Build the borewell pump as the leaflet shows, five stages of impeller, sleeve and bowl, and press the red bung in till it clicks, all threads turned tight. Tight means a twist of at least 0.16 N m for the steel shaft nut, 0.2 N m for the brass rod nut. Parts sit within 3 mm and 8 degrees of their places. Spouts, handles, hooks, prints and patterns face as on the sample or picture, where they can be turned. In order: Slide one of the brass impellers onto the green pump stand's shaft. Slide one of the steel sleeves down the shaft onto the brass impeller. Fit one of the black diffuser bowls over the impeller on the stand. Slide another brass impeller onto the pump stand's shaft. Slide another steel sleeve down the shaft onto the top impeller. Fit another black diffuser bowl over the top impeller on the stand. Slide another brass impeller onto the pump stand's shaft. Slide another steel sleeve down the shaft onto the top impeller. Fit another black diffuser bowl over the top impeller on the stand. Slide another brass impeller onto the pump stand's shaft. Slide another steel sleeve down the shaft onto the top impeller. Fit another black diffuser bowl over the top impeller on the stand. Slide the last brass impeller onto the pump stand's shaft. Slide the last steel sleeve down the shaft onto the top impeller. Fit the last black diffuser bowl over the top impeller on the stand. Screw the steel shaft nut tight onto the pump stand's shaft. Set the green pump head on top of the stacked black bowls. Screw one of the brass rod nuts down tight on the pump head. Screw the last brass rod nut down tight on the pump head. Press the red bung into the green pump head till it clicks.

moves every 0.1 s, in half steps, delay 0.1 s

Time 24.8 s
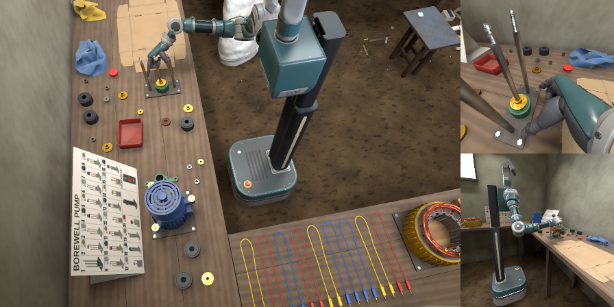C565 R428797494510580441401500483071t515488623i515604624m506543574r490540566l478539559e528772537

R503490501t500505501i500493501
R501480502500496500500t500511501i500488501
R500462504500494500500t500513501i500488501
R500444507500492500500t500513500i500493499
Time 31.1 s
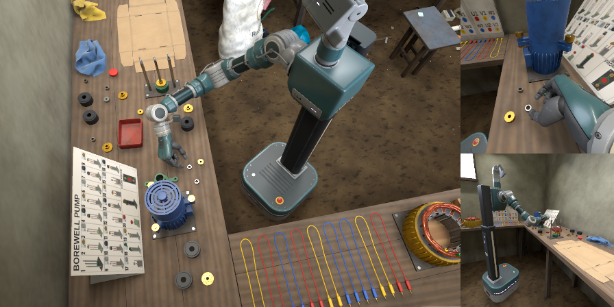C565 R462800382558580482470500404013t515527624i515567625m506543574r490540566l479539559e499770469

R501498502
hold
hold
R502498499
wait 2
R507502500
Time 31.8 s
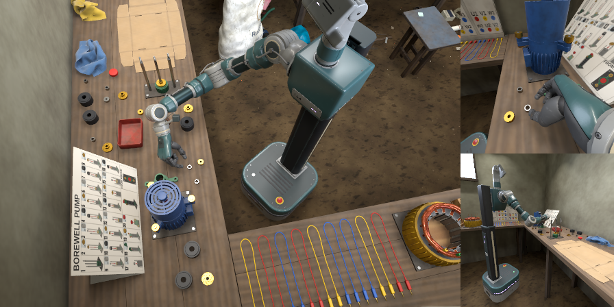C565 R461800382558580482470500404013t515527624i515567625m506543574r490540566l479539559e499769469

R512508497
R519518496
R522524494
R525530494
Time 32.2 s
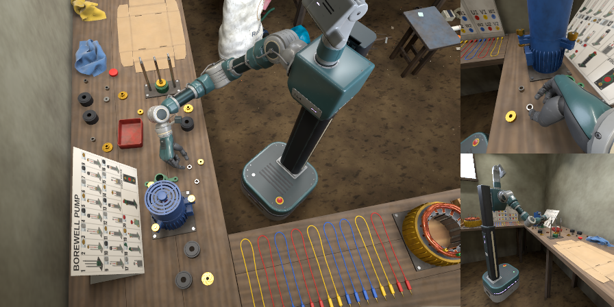C565 R464803381558580482470500404013t515527624i515567625m506543574r490540566l479539559e501771469

R520530495
R514526496
R506520499
R504514500
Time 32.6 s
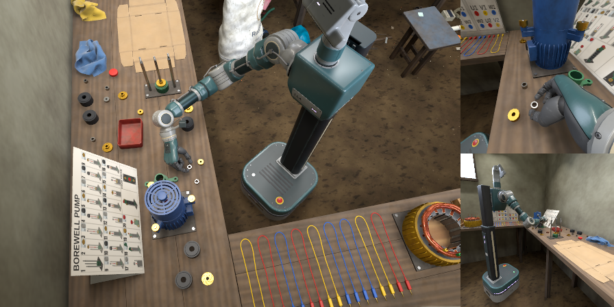C565 R467809380558580482470500404013t515527624i515567625m506543574r490540566l479539559e503773469

R503508501
hold
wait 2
R503498501t500503500i500496500
hold
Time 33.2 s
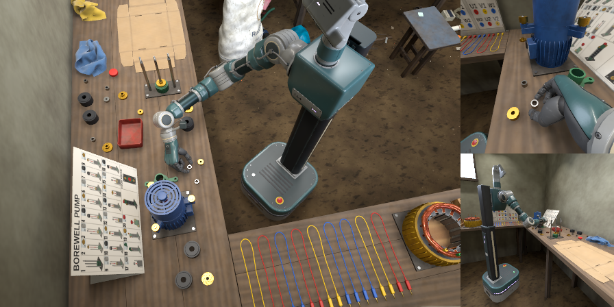C565 R467810380558580482470500404013t515527624i515567625m506543574r490540566l479539559e504773469

Rt500504500i500496500
R502498499t500503500i500496500
Rt500503500i500496500
Rt500503500i501496500
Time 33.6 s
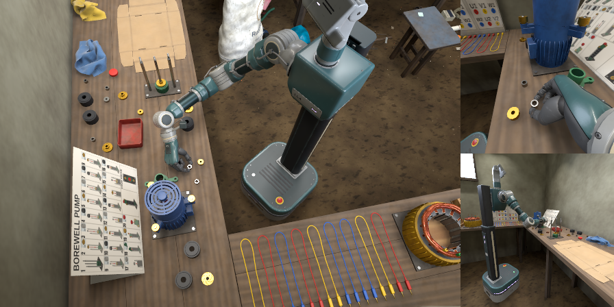C565 R467810380558580482470500404007t515531624i515563625m506543574r490540566l479539559e504773469

Rt500499500i500499500
Rt500504499i501495498m500500499r500500499
Rt501510497i502490496m500500497r500500497l500500498
Rt501514496i502487496
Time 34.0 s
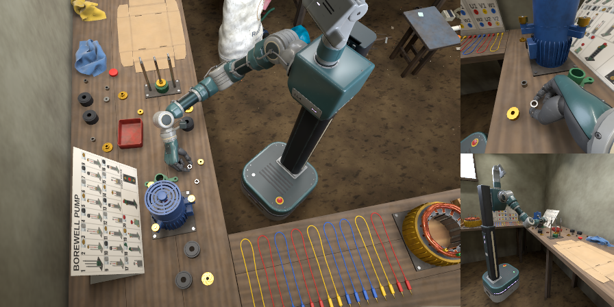C565 R467810380558580482470500404006t515531624i516560625m506543574r490540566l479539559e504773469

Rm500500497r500500497l501500497
Rm500500497r500500497
Rm500500497r500500497l501501497
Rm500500497r500500497
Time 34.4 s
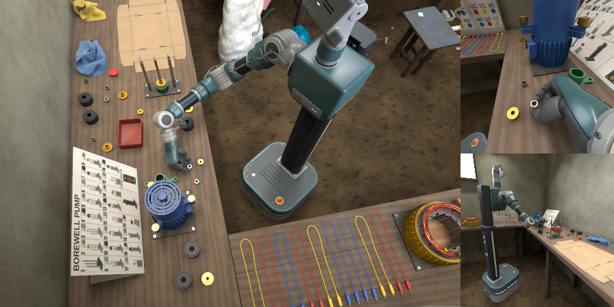C565 R467810380558580482470500404004t515532624i516560625m507543569r490540561l479540555e504773469

Rm500500497r500500497l500500498
Rm500500497l500500498
Rt502513496m500500497r500501497l500500498
hold
R503494501m500501498l500501499
R503488501
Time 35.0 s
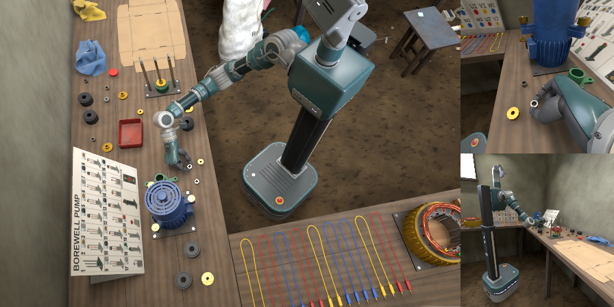C565 R467810380558580482470500404004t516533624i516560625m507544565r490541557l479540552e504773469

R500478504m500501498r499501499l500501499
R498466508
R490452522500504500500
R483444538500508500500r500502499l500501499
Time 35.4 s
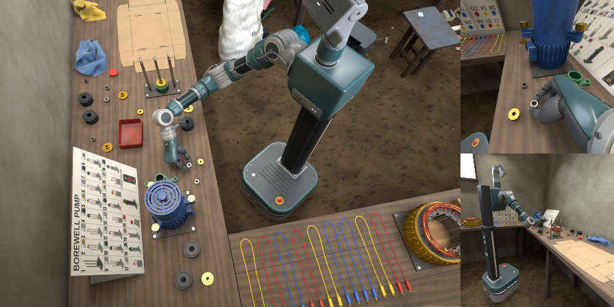C565 R466804381558580482470500405005t516533624i516560625m507545563r490542557l478541551e502771471

R474438558500512500500
R468436571500514500500
R464436584500516500500
R464438592500520500500
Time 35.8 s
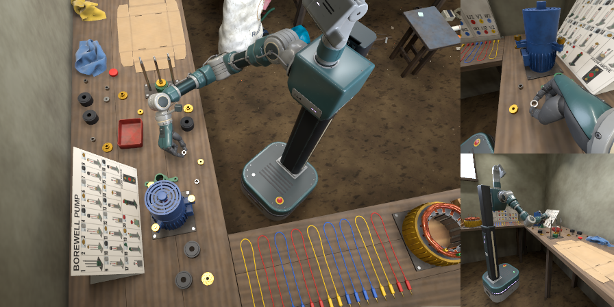C565 R460792394556580477461500408005t516533624i516560625m507545563r490543556l478542550e502766483

R464440596500522500500
R466442595500524500500
R469442596500526500500
R472442596500526500500
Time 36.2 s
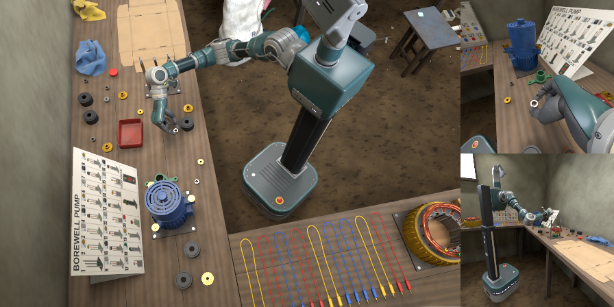C565 R452780413551580468447500415005t516533624i516560625m507545563r490543556l478542550e506758497

R473440598500526500500
R473438598502526499500
R473438595502528499500
R475438594500528500500
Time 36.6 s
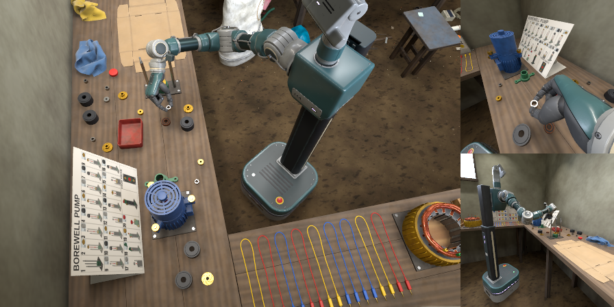C565 R445767434544580459431500427005t516533624i516560625m507545563r490543556l478542550e511754506

R476438596500528500500
R474438597502528499500
R474438597502528499500
R475442599500528500500
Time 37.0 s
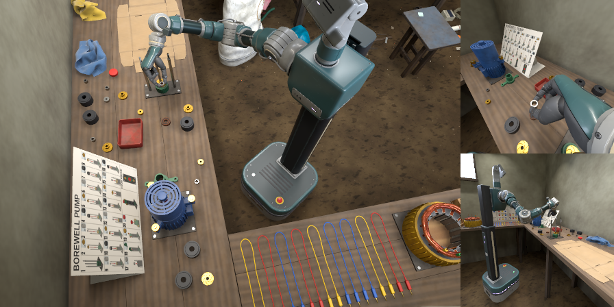C565 R439754453534580450418500443005t516533624i516560625m507545563r490543556l478542550e514751511

R475450599500528500500
R475460602502528499500
R474476600502528499500
R475494594503528501500
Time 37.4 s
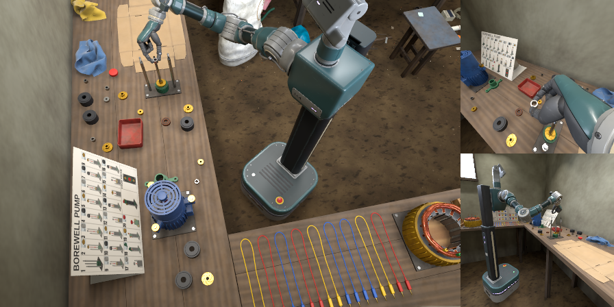C565 R433744474523580444408500461005t516533624i516560625m507545563r490543556l478542550e515748513

R482510579501524502500
R489518563500520500500
R493520542500514500500
R496518524502510499500
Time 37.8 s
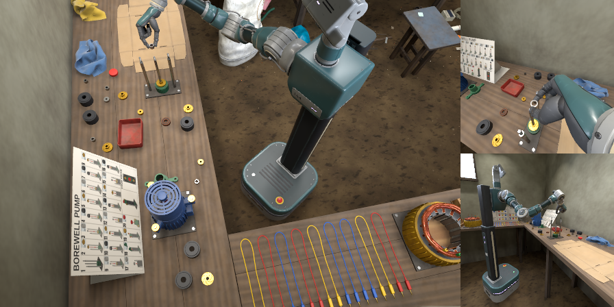C565 R429746490514580441403500477005t516533624i516560625m507545563r490543556l478542550e517749513

R499512510
R501504502
hold
hold
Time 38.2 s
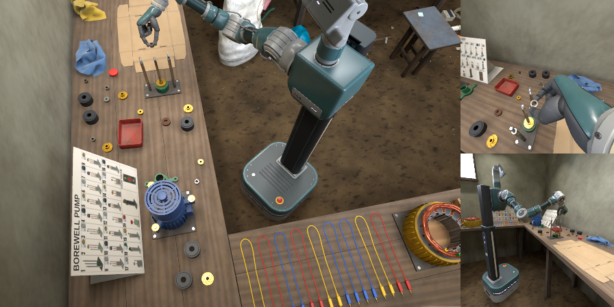C565 R428749492513580441402500480005t516533624i516560625m507545563r490543556l478542550e517749513

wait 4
R503498498
hold
hold
hold
R504500491
R506504480
R509506469
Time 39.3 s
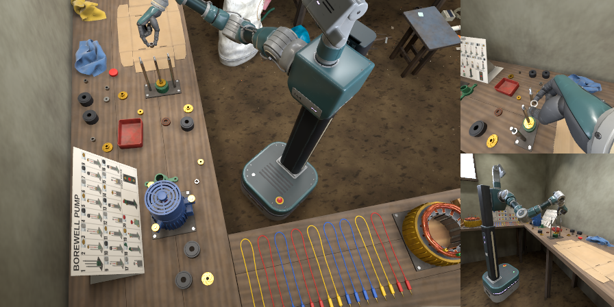C565 R429749491513580441402500479005t516533624i516560625m507545563r490543556l478542550e518750513

R512510462
R512514465
R508516474e511510498
R505520485e509506499
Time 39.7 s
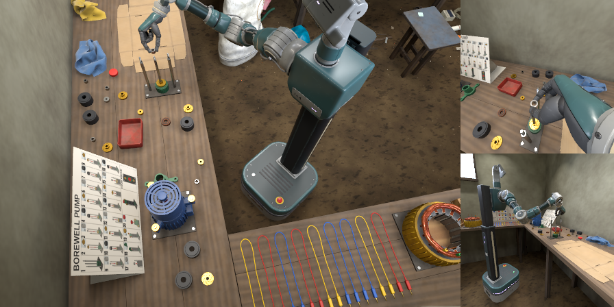C565 R430751484512580441402500480005t516533624i516560625m507545563r490543556l478542550e520753512

R504524495
R502530499
R502538499
R502550499
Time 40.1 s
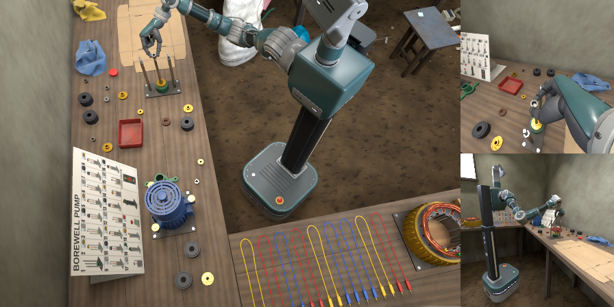C565 R431757483513580441402500479005t516533624i516560625m507545563r490543556l478542550e522756512

R502560499
R503568498
R503572498
R504574500
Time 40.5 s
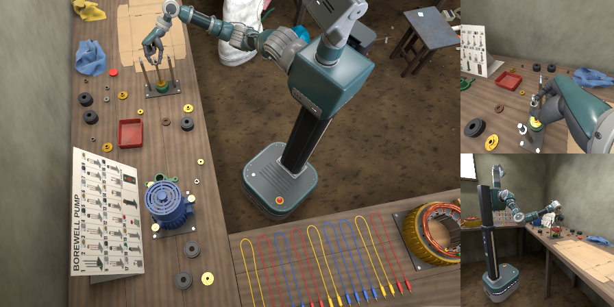C565 R430770483513580441402500479004t516533624i516560625m507545563r490543556l478542550e525761509

R504574500
R503570498
R502562499
R502550499
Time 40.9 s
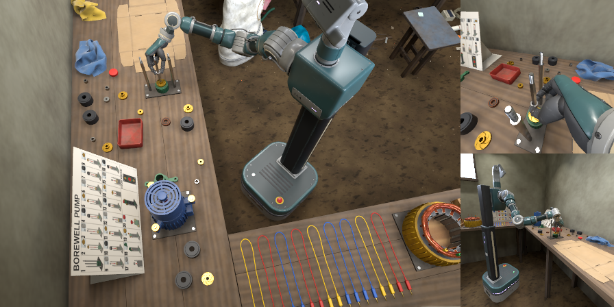C565 R431785483513580441402500479004t516533624i516560625m507545563r490543556l478542550e528765506

R503536498
R504526500
R503518501
R502512499
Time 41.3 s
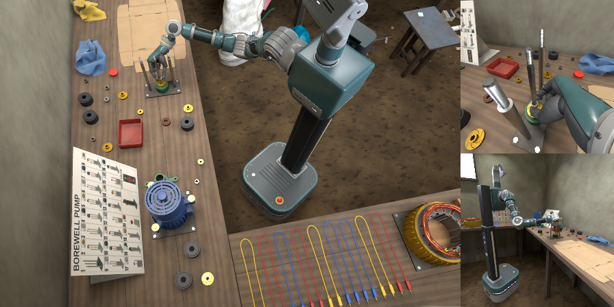C565 R431792483513580441402500479004t516533624i516561625m507545563r490543556l478542550e528767504

R502508499
hold
hold
hold
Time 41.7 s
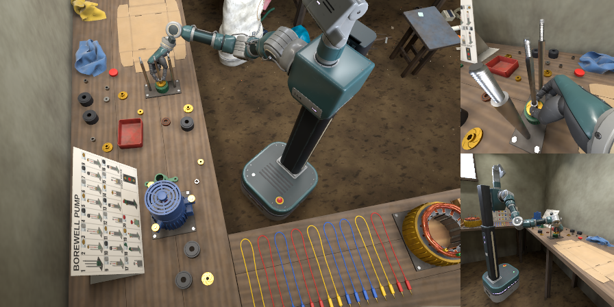C565 R430794483513580441402500479004t516533624i516560625m507545563r490543556l478542550e528767504

Rt501506498i501493498
Rt500501500i500499500
Rt500499500i500501500
Rt500499500i500502500
Rt500498500i500502500
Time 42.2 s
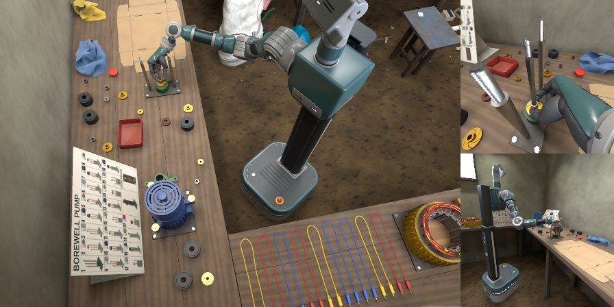C565 R431794483513580441402500479007t516531624i516562626m507545563r490543556l478542550e528767504

Rt500497500i500503500
Rt500491500i500509500m500499504r500498504l500498503
Rt500486500i500513499r500499503l500499503
Rt499482501i499517500m500500506r500498507l501498506
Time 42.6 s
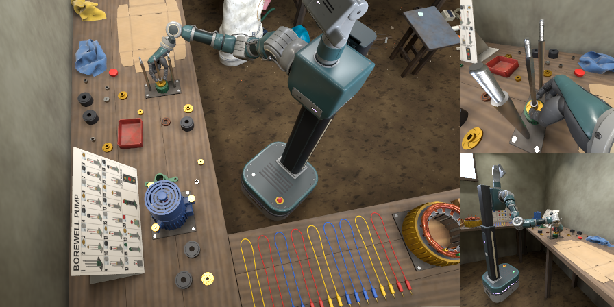C565 R431794483513580441402500479019t516523624i516571625m507544566r490542558l478541553e528767504

Rt499481500i499518500m500500506r500500504l501499503
Rt500482500i500517500m500500506r500500504
Ri500511500m499500505r500500502l500500502
Rt500494500r500500502
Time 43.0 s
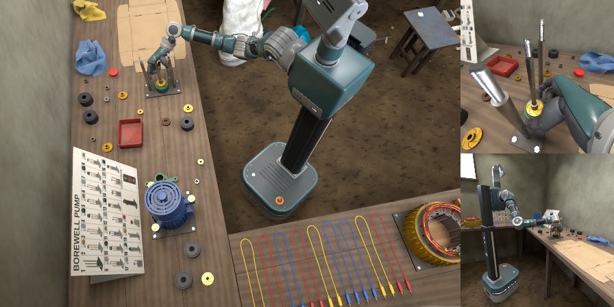C565 R430794483513580441402500479048t515504625i515591626m506544573r490541563l479540556e528767504

Rt500495500i500502500r500500502
Rr500500502l500500502
Rt500494499i500503499r500499501
Rr500499501
Rt500493499
R503496501t500492499i500504500
R503494505t500491499
R499490514t500490499i500505500
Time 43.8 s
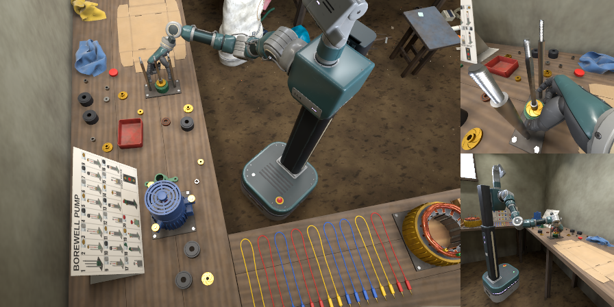C565 R430794483513580441402500479049t515504625i515592626m506544574r490540566l478540559e528767504

R495484526t500490498i500505499
R486476534t500489498
R473468537500502500500t500498500
R455458534t500510501i500492501m500500499r500500499l501500499
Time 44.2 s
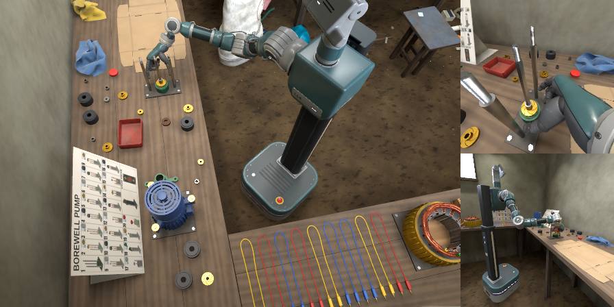C565 R428791489513580441402500480061t515494623i515596625m506544574r490540566l478540559e524763506

R439448527501502502500t500506501i500497500m501500500r500499500l501499500
R429438517501504502500t500507501i500494501r500500499
R421430505500506500500t500499500i500502500m500500501r500500501
R421424494500506500500
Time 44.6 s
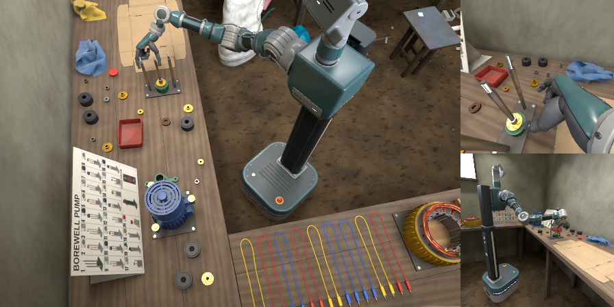C565 R415780494511580441402500482050t515502625i515591626m507544574r490540566l479539559e509752506

R424422483501506502500
R435422469501506502500
R451422453500508500500e456448489
R468426435500508500500e476466496
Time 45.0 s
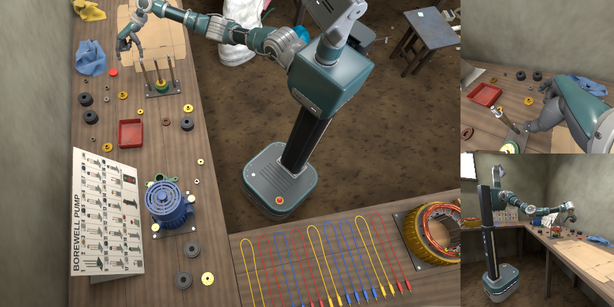C565 R399764490509580440401500485053t515501624i515593626m506544574r490540566l479539559e497739504

R489434420501508502500
R508446409501506502500
R526456403500506500500
R540466399
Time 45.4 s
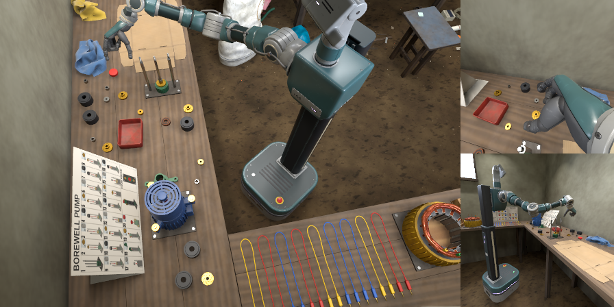C565 R397751473506580441400500490053t515501624i515593626m506544574r490540566l479539559e498739504

R551474399498504501500
R559480399498504501500
R562484402497506499500
R565488403
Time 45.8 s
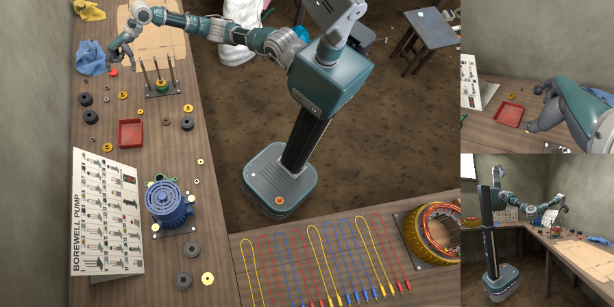C565 R407746452503580440400500494053t515500624i515593626m506544574r490540566l479539559e502746504

R569492405500504500500
R572498406
R573498407500502500500
R573500407499504498500e501506497
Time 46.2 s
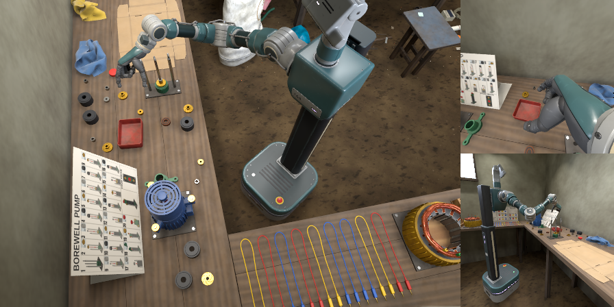C565 R420745432501580440400500497053t515500624i515593626m506544574r490540566l479539559e504750503

R574500409e495500496
R574502409500502500500
R576504410500504500500
R576506410
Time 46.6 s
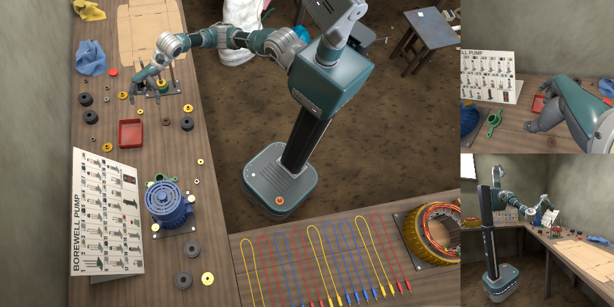C565 R435746413500580440400500500053t515500624i515593626m506544574r490540566l479539559e501749501

R576506410497504499500
R575508411
R577510411500504500500
R577512411502504499500
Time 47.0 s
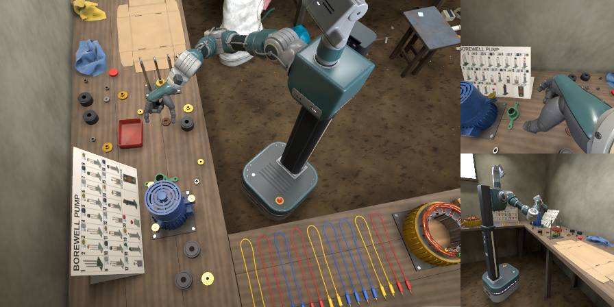C565 R450748395498580440400500503053t515500624i515593626m506544574r490540566l479539559e495752491

R576512410500504500500
R576514410500504500500
R576516410500504500500
R575516411500504500500
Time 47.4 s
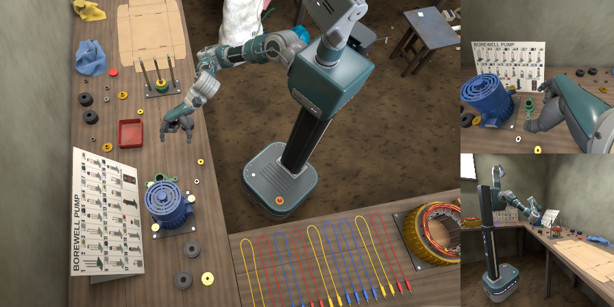C565 R465751376496580440400500506053t515500624i515593626m506544574r490540566l479539559e491761469

R575518411500506500500
R572522410500506500500e513528390
R571524408500506500500e520522394
R566528409500508500500e527518397
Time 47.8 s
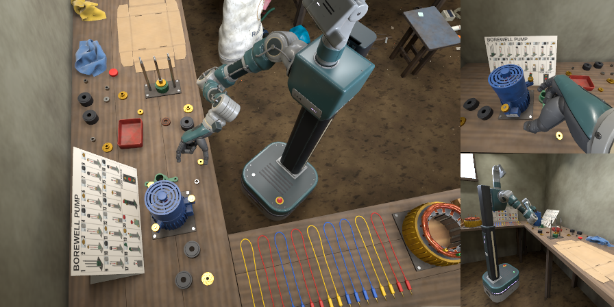C565 R479755357493580440401500511053t515500624i515593626m506544574r490540566l479539559e493767445

R564530408500510500500e533516400
R558536407500510500500e539514406
R551540406500510500500e543510413
R541546405500512500500e545506419
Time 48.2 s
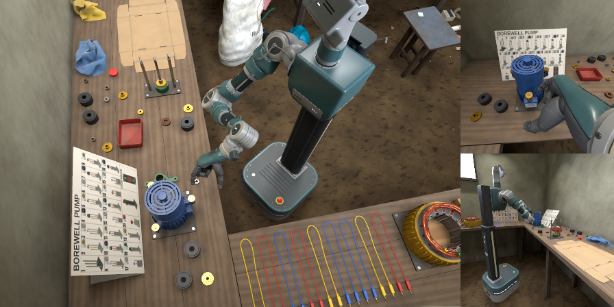C565 R492762338489580441402500517053t515500624i515593626m506544574r490540566l479539559e501770425

R529552408500516500500e545502427
R513560413500518500500
R494566420498518501500
R476568428498518501500
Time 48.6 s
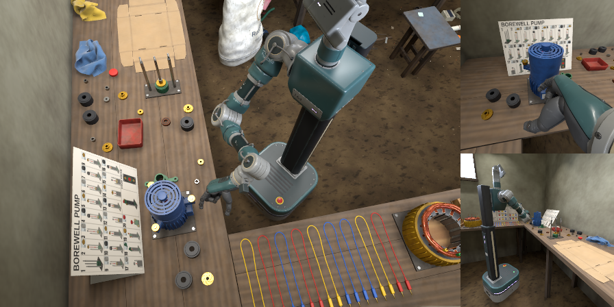C565 R496773319483580443404500529053t515500624i515593626m506544574r490540566l479539559e511770411

R457570440500518500500
R449564454499518498500e512484465
R450554467499516498500e492476472
R458538481498512501500e481472481
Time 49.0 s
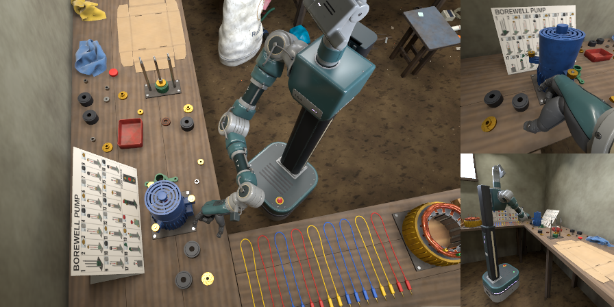C565 R487787307476580445409500541053t515500624i515593626m506544574r490540566l479539559e514767403

R470526490e483478487
R484514496500504500500e490486495
hold
hold
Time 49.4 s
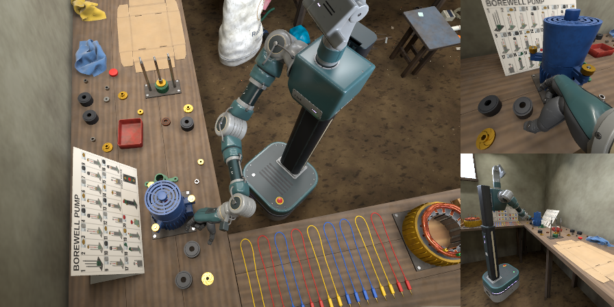C565 R481792305473580446411500545053t515500624i515593626m506544574r490540566l479539559e511764401

hold
hold
hold
R501500502
hold
R501500502
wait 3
Re490490499
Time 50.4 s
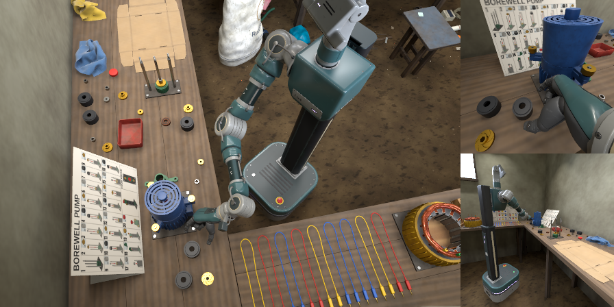C565 R481792305473580446411500545053t515500624i515593626m506544574r490540566l479539559e511764402

hold
Re487488498
hold
hold
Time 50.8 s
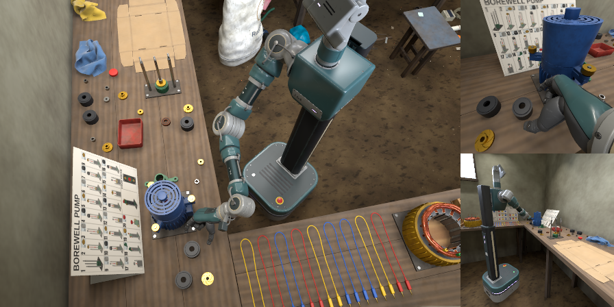C565 R481792305473580446411500545053t515500624i515593626m506544574r490540566l479539559e509762402

hold
R500502496
R497506490
R493514481
R490522476e505482478
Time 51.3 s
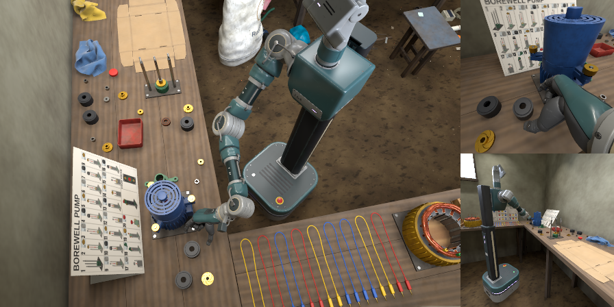C565 R480793304473580446411500545053t515500624i515593626m506544574r490540566l479539559e510761400

R487526471e501472471
R484528470e502468468
R487528475e506472471
R492526484e504476476
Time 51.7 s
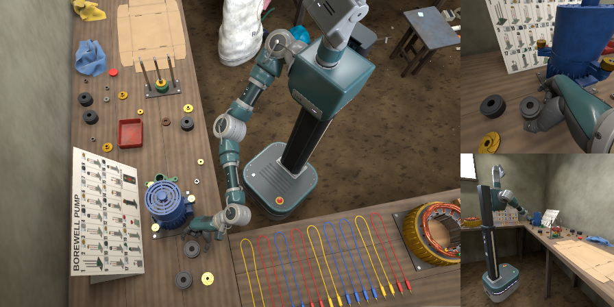C565 R476799297473580447411500545053t515500624i515593626m506544574r490540566l479539559e511756394

R498522492e502484485
R500518500e502492492
R503512501e501494495
R503508501e500492496
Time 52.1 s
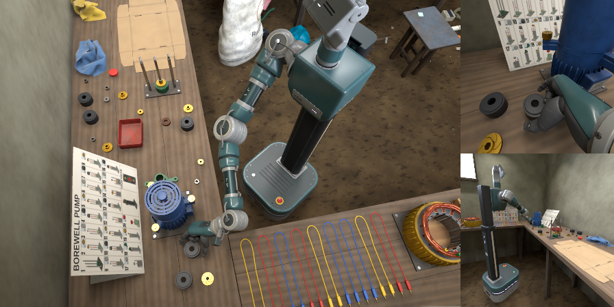C565 R476804296473580446411500545053t515500624i515593626m506544574r490540566l479539559e511753392

hold
hold
hold
Rt500503500i500499500
R502500503t500505500i500496500e496494498
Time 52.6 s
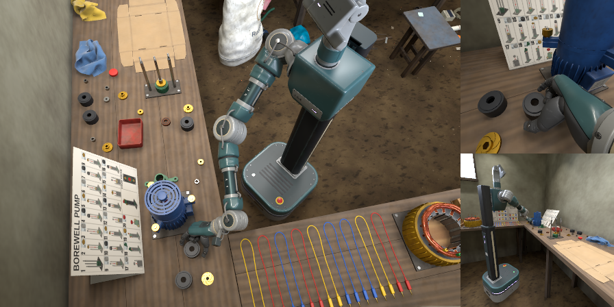C565 R476805296473580446411500545052t515501624i515593626m506544574r490540566l479539559e511753392

hold
Rt500505500i500496500
Rt500505500i500496500
hold
Rt500504500i500496500
Rt500504500i500496500
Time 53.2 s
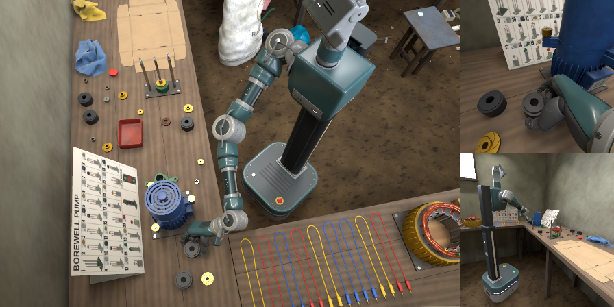C565 R476805296473580446411500545039t515510624i515584626m506544574r490540566l479539559e510752392

Rt500504500i500496500
Rt500504500i500496500
Rt500499500i500499500
Rt500507500i500492500m500500499r500500498l500501499
Rt501515498i501485498m500500497r500500497l500500498
Rt501521497i502481497l501500497
Rm500500497r500500497l501500497
Rt501522497i502479497m500500497r500500497
